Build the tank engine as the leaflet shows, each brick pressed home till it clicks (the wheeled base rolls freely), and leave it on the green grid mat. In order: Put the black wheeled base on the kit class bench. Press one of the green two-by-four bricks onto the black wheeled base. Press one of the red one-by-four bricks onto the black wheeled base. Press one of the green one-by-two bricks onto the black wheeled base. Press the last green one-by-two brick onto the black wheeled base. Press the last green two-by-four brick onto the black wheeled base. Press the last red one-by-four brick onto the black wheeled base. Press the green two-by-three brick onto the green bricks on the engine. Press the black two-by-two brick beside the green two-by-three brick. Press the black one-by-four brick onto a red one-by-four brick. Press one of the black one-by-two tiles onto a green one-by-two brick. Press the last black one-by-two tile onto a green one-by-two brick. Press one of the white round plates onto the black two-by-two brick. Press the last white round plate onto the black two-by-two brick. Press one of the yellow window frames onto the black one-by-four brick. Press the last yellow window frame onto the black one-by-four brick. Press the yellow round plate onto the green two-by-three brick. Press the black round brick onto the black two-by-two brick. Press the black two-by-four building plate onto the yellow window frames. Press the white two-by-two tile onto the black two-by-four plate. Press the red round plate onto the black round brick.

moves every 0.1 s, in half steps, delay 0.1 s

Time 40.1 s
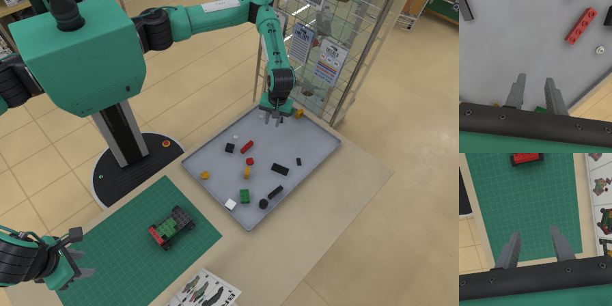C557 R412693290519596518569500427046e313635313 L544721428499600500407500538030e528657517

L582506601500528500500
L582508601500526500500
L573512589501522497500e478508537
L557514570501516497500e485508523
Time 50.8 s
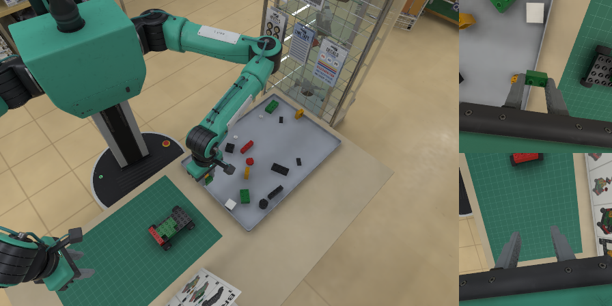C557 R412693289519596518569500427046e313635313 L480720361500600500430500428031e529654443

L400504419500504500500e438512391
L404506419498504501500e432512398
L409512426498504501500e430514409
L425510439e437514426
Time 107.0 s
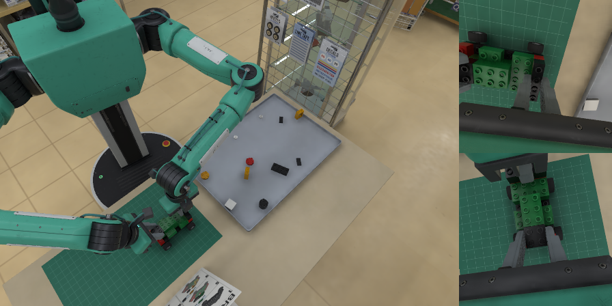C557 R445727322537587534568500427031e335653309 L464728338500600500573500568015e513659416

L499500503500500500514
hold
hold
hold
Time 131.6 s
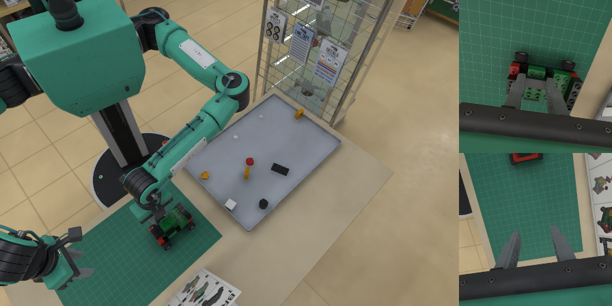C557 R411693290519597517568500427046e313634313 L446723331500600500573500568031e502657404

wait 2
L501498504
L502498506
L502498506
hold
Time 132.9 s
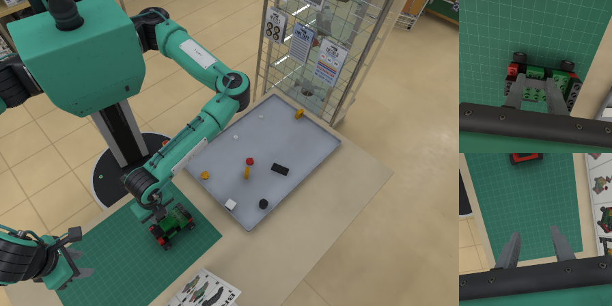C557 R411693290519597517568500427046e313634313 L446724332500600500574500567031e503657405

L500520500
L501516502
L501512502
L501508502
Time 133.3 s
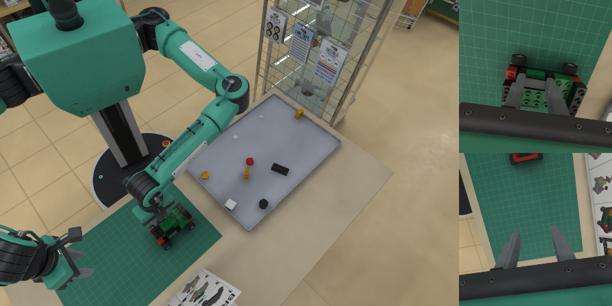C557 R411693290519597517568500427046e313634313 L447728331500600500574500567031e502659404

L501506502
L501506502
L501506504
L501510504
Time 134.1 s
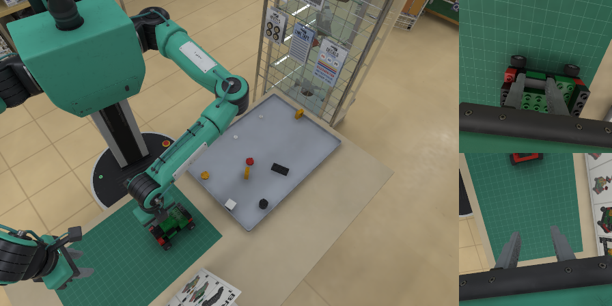C557 R411693290519597517568500427046e313634313 L446730331500600500574500567031e502661404

L501500504
hold
hold
hold
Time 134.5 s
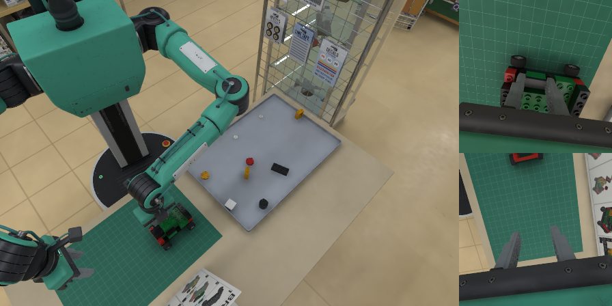C557 R411693290519597517568500427046e313634313 L447730331500600500574500567031e502661404

L501500502500500500510
L501500502500500500507
hold
hold
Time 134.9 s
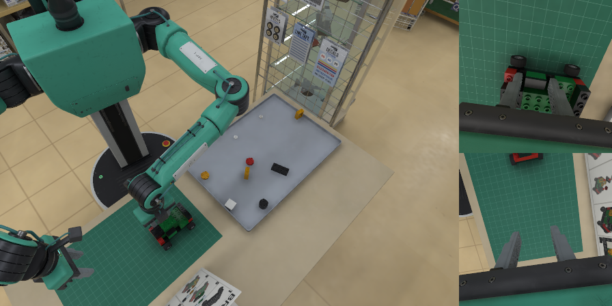C557 R411693290519597517568500427046e313634313 L447730331500600500574500568038e502661404

L500496504
hold
L501480502
L501452502
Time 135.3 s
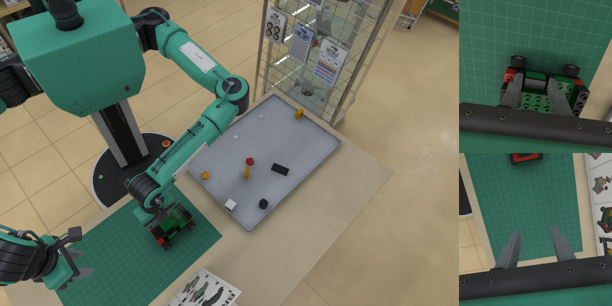C557 R411693290519597517568500427046e313634313 L447730331500600500574500567038e502661404

Re506502500 L508428514e512460508
L523418536500498500500e527450526
L543430565500496500500
L560458593500494500500
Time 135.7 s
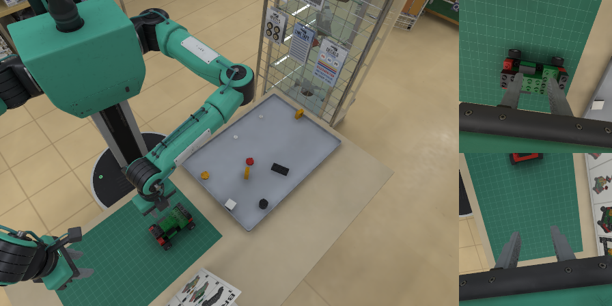C557 R411693290519597517568500427046e313634313 L450715336500600500573500568038e506653408

L573480609500492500492
L576492612500490500500e570498603
L574498613502490499500e565494612
L574502613502490499500e556498616
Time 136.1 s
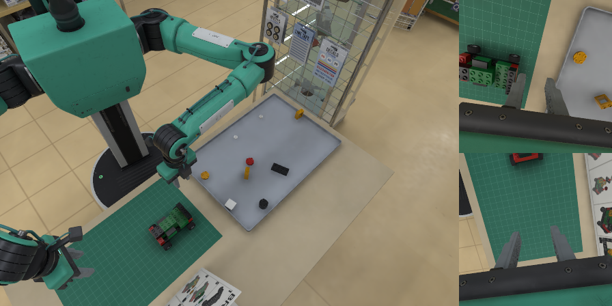C557 R411693290519597517568500427046e313634313 L465710359500600499569501573030e522650428

L574504613502490499500
L574508613503490501500
L574512613501490502500
L576514612500490500500e520512638
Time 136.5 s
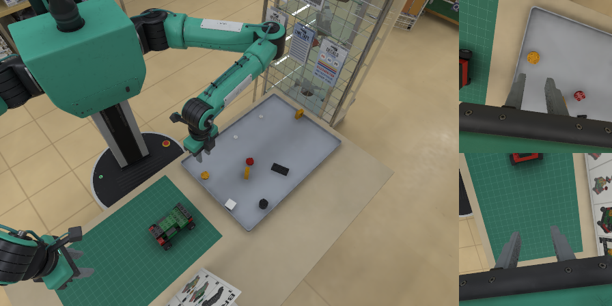C557 R411693290519597517568500427046e313634313 L481712383500600499563500578030e533651456

L574518613502490499500e510512642
L573522611502490499500e498512644
L573532609502490499500
L569542604502490499500
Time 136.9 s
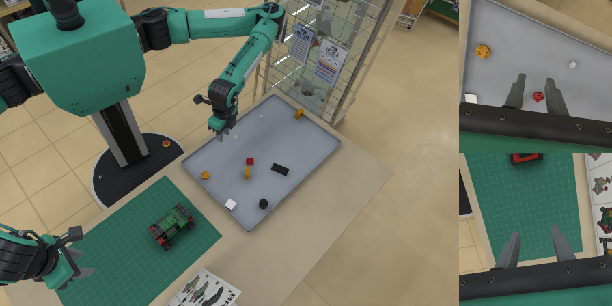C557 R411694290519597517568500427046e313633313 L497716408500600499557501582030e535653488

L556546588
L540550564500496500500
L523544536500496500500
L510530513
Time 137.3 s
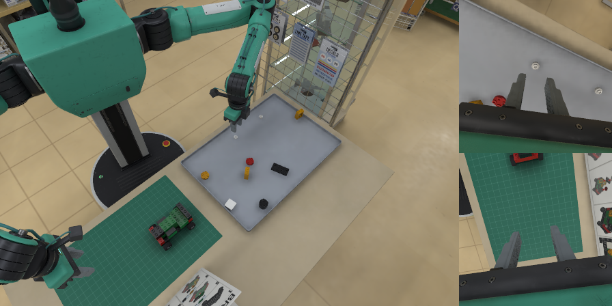C557 R411693290519597517568500426046e313634313 L508727425499600499553501585030e530658513

L501514504
hold
hold
hold
hold
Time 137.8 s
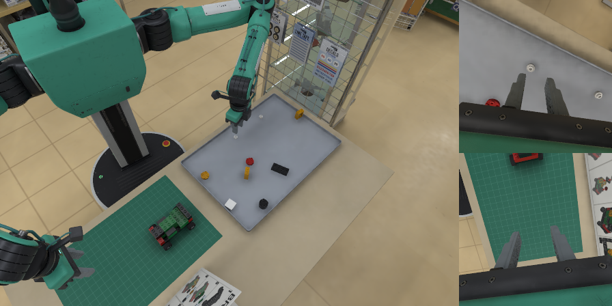C557 R411693290519597517568500427046e313634313 L509730426500600500553501585030e529658515

L498500501
L498502501
L496514495
L496528491
L496542491
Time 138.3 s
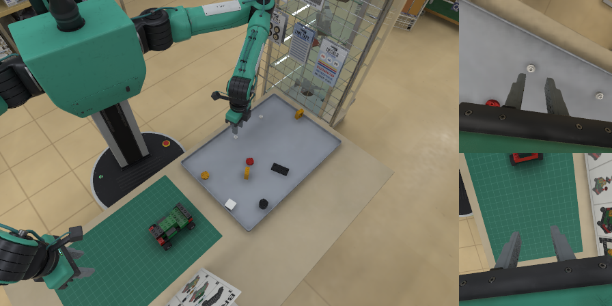C557 R411693290519597517568500427046e313634313 L509731425500600500553500585030e529659514

L497546493
L497536497
L498520501499500498470
hold
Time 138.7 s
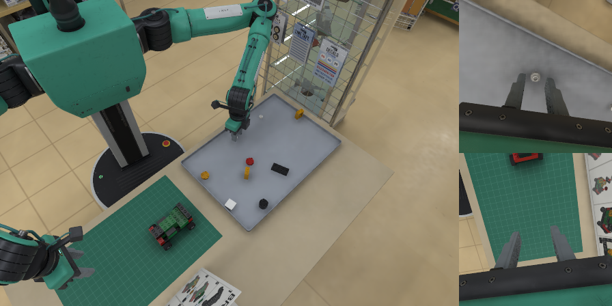C557 R412693290519597517568500427046e313634313 L508741423500600500553500585030e531661510

L498500501500500500500
hold
hold
hold
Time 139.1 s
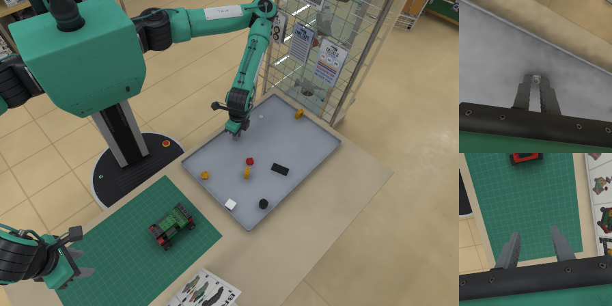C557 R411693290519597517568500427046e313634313 L508742423500600500552500585015e531661510

L498492501
L497468497e502490499
L491444488500502500500e505480490
L473432457500504500500
L454430421500506500500
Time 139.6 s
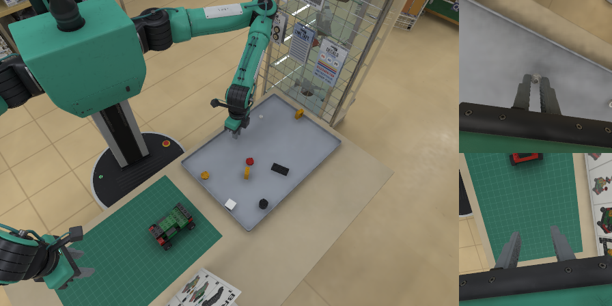C557 R412693290519597517568500427046e313634313 L508735422500600500553500585015e531659510

L444442400502506499500
L438458391500508500500
Re504504499 L435468388500508500500e506486356
L435474388500508500500e497486355
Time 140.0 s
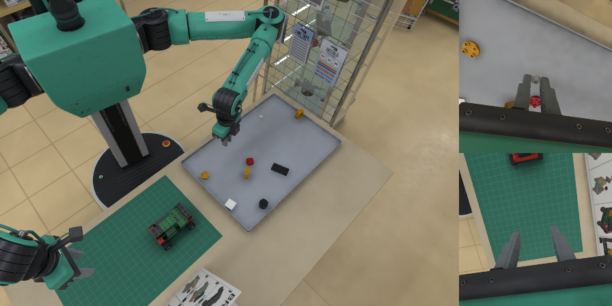C557 R412693290519597517568500427046e313634313 L497723402500600500557500582015e536656485

Re504502499 L435478388498510501500e482490361
L435484388498510501500e472490363
L435488388498508501500
L436488385498508501500
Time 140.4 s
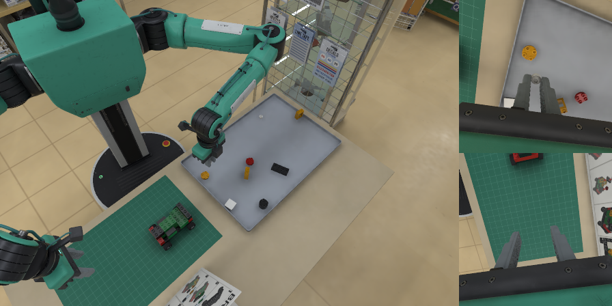C557 R411694290519597517568500427046e313634313 L483719376500600501563499578015e532654454

L435492388498510501500
L437494387497510499500e436504381
L437500387497508499500e428502386
Re508500499 L437502387498508501500e424506394
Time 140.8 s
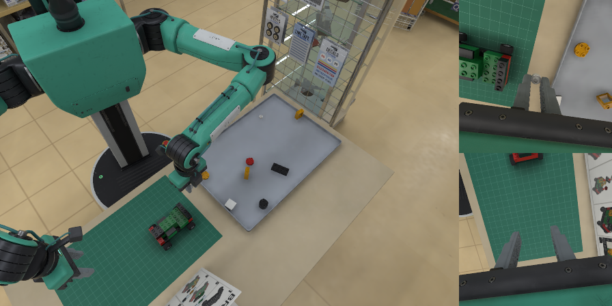C557 R411693290519597517568500427046e313634313 L469717351500600501568499573015e521653426

L441504392498508501500e421510406
L446506399497506499500
L455514417497504499500
L466514434
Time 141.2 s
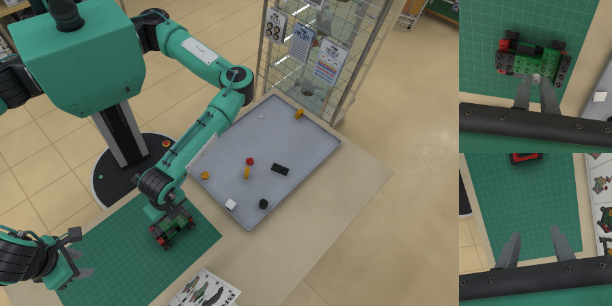C557 R411693290519597517568500427046e313634313 L455718326500600501572499569015e503655405

L478514455498502501500
L487514473498502501500
L496512489
L501510497
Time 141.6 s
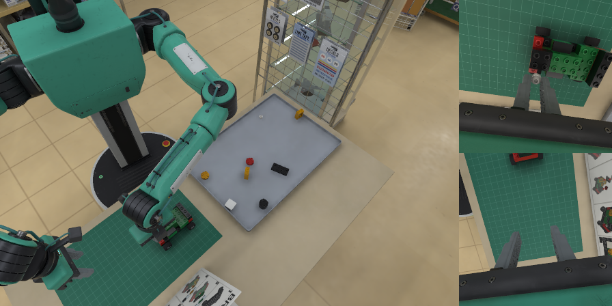C557 R411693290519597517568500427046e313633313 L449721315500600501573500568015e492658396

hold
hold
hold
hold
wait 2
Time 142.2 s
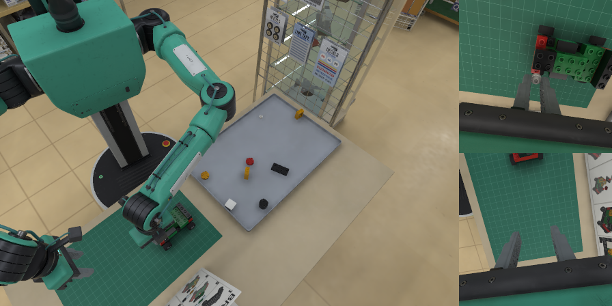C557 R411693290519597517568500427046e313633313 L449723314500600500573500568015e492659396

L501502502
L501510502
L501516504
L501520504
L500518504
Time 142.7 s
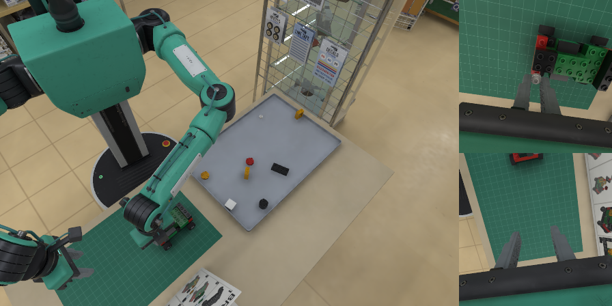C557 R411693290519597517568500427046e313633313 L449725314500600500573500568015e492660396

L498514505
L500508504
L501506502
L501504502
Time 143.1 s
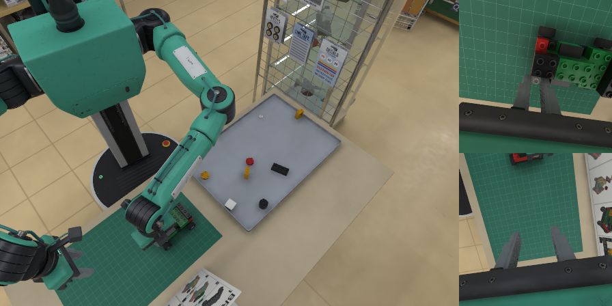C557 R411693290519597517568500427046e313633313 L449729314500600500573500568015e492662396

L501506502
hold
L501506504
hold
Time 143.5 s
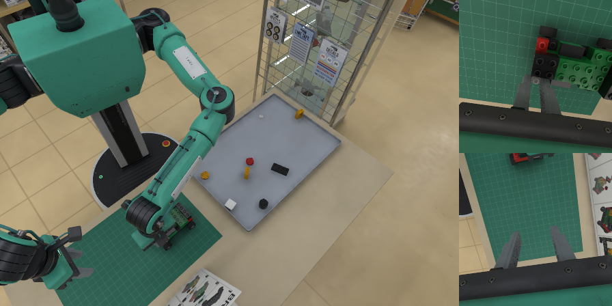C557 R411693290519597517568500427046e313633313 L449729314500600500573500568015e491663396

hold
hold
hold
hold
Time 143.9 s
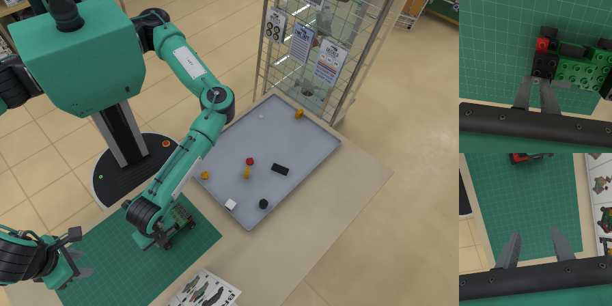C557 R411693290519597517568500427046e313634313 L449729314500600500573500568015e491663396

hold
hold
hold
L501502504
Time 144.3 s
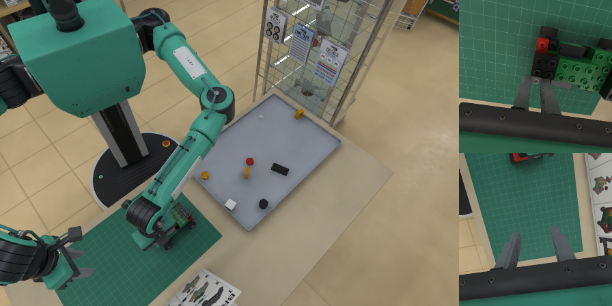C557 R411693290519597517568500427046e313634313 L449729314500600500573500568015e491663396

L501500504
hold
hold
L501498502
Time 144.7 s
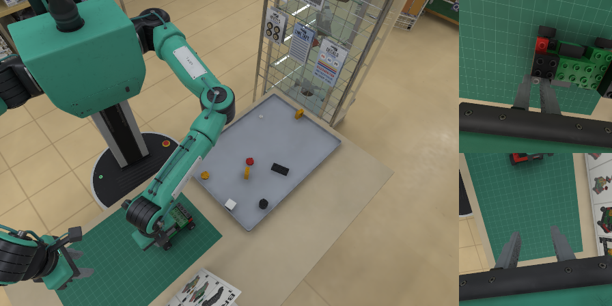C557 R411693290519597517568500427046e313634313 L449729314500600500573500568015e492663396

L499496503
L499494503
hold
hold
L501496504
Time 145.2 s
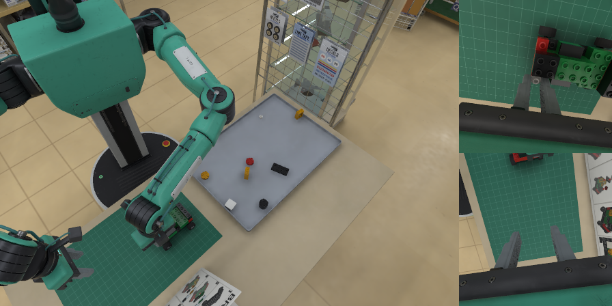C557 R411693290519597517568500427046e313633313 L449729314500600500573500568015e491662396

hold
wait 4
L499500503
hold
L499502503
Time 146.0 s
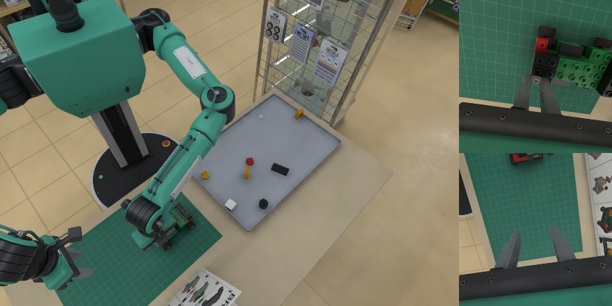C557 R411693290519597517568500427046e313633313 L449728314500600500573500568015e492662396

L500504504
L501506504
L501506502
L501506502
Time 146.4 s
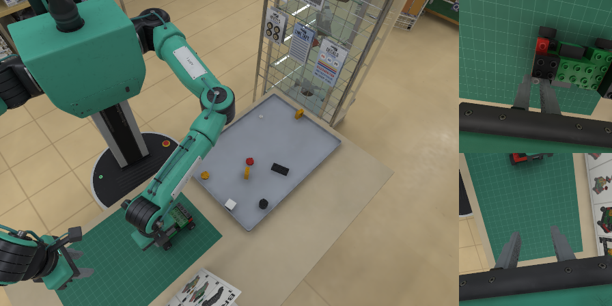C557 R411693290519597517568500427046e313633313 L449729314500600500573500568015e492663396

hold
hold
L501504504
hold
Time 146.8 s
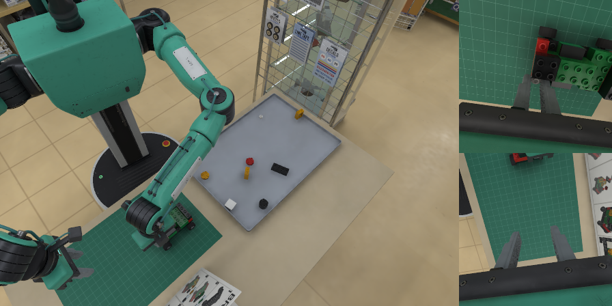C557 R411693290519597517568500427046e313634313 L449730314500600500573500568015e491663396

L501504502
hold
hold
hold
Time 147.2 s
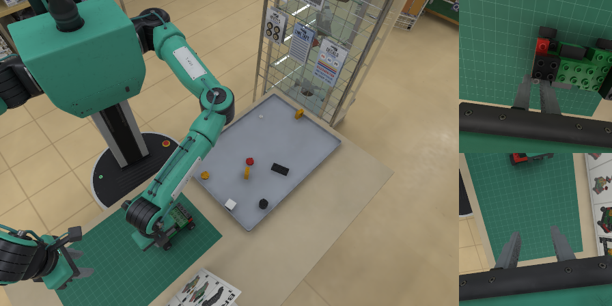C557 R411693290519597517568500427046e313634313 L449730314500600500573500568015e491663396

L501502504
L501500504
hold
hold
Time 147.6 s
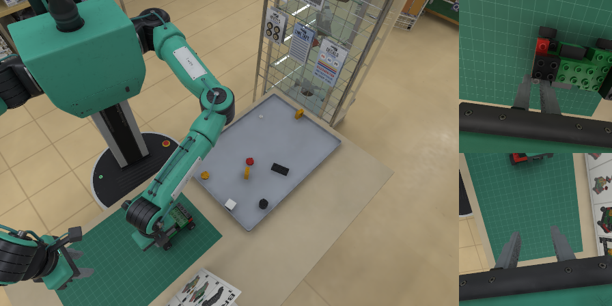C557 R411693290519597517568500427046e313634313 L449730314500600500573500568015e491663396

L501502502
hold
L501504502
L501506504
